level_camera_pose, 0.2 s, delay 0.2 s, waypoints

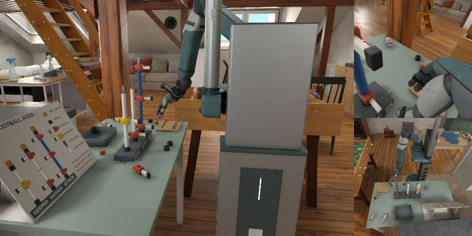R -93 377 1352, -46 88 -13, -14 8 99, 44, tips 15 17 124, 21 76 125, 4 76 125. Base. Camera 504, 0 28 96, 100 0 0
R477594588454588487486508599044t500500500i500500500m500500500 B500500500

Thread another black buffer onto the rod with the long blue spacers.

R473599613453587487487507599044
